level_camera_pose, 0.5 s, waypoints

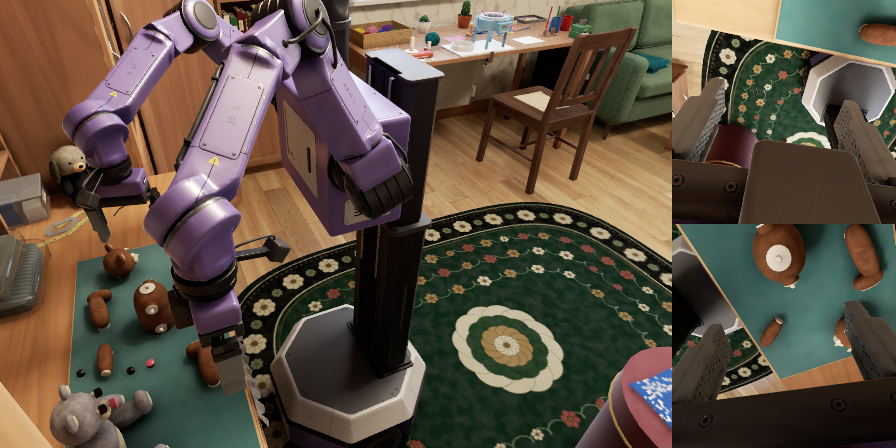R -384 524 660, 1 100 0, -99 1 -15, 94. L -144 481 357, 0 100 0, -40 0 92, 94. Base. Camera 757, 0 61 79, 100 0 0
R404631415501600500401501485094 L464620339500600500460500592094 B500500500

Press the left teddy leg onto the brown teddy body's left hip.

R404640413500600500447500585094
